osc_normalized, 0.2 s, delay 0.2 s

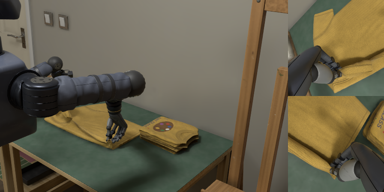R 528 -47 44, -51 0 -86, 86 0 -51, 0, tips 15 38 124, 21 51 126, 4 51 125, -12 47 122, -27 49 110. L 551 298 99, -37 0 -93, -93 0 37, 0, tips 15 -40 125, 22 -52 126, 5 -50 126, -12 -47 122, -27 -49 110. Base. Camera -517 -1084 858, 72 58 -38, 64 -77 3

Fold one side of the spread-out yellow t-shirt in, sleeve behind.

[0.026, -0.001, -0.005, 0.006, 0.104, 0.000, 1.00, 0.000, 0.000, 0.000, 0.000, 0.000, 0.000, 0.000, 0.000, 0.000, 0.000, 0.000, 0.000, 0.000, 0.000, 0.000, 0.079, -0.001, -0.058, -0.004, 0.084, 0.000, 0.99, 0.000, 0.000, 0.000, 0.000, 0.000, 0.000, 0.000, 0.000, 0.000, 0.000, 0.000, 0.000, 0.000, 0.000, 0.000, 0.000, 0.000, 0.000]
